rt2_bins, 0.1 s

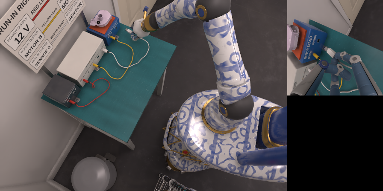R 560 -332 68, 55 -19 -81, -77 25 -59, 14, tips 0 28 102, 7 3 145, -9 3 145. Base. Camera 291 287 1021, 11 -30 -95, -96 -29 -2

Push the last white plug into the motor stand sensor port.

0 134 127 124 127 128 134 255 128 128 128 128 128 128 128 128 128 128 128 128
